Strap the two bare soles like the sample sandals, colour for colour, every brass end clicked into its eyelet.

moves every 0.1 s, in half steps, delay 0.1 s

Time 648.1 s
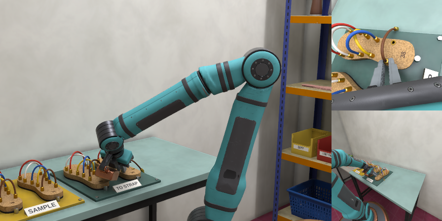C512 R460645657510576565592518465011

hold
hold
hold
R503492501502500499513
hold
R502494499
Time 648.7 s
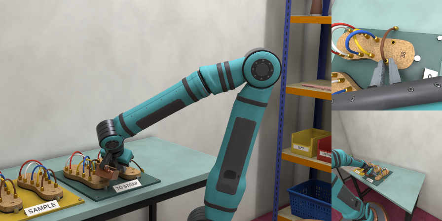C512 R461644658510576564592517465024

R501498497500500500500
R501498497
R500494496498500501500
R501488491496500501500
R498470484488500502500
R500452477481504505500
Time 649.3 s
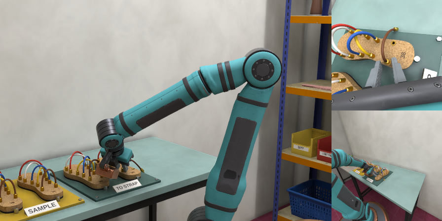C512 R461644657510577563592517465024

R506442487471526509500
R515442505466554511500
R520454522465580515500
R522470529470596516500
R522482529475604517500
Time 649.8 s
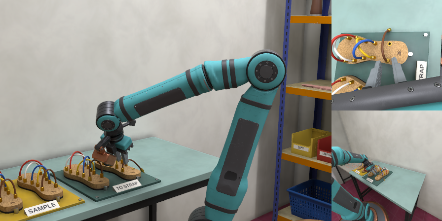C512 R463634657520589541574514434024

R523490528482608516500
R522494526486608517500
R520494524489610519500
R520496524494608519500
R519496523497608520500
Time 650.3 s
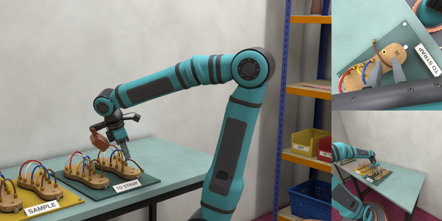C512 R466633663528595513511510401024

R520496522500608520500
R519498521501610520500
R518496521504610520500
R518498521506608517500
R518498522510608515500
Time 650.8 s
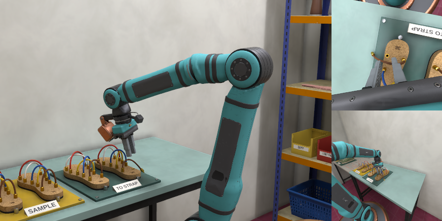C512 R469633667519598497448508415024

R518498522512608513500
R519498520515610513500
R518498522517610511500
R519498523518610508500
R518500524519608505500
